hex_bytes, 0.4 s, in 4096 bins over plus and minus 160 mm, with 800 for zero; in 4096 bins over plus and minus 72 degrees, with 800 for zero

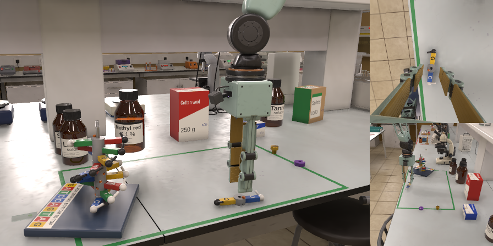R 137 326 761, 0 100 0, -22 0 98, 49. Base. Camera 1296, 0 24 97, 100 -1 0

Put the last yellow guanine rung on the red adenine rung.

7FA807908800800800B85800800800
